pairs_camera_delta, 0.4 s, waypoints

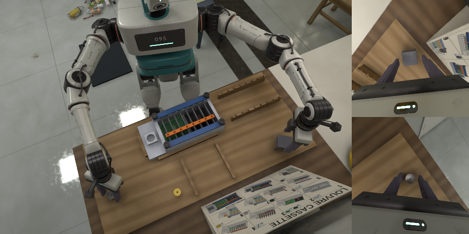R -265 319 939, -4 67 74, -93 -30 23, 56. L 456 94 944, 7 44 89, -22 88 -42, 80. Base. Camera 1006, -7 -44 -89

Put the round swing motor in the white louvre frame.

R: grip=-27 | L: position x=+0 y=+0 z=+0 | base forward=+0 left=+0 turn_left=+0.0
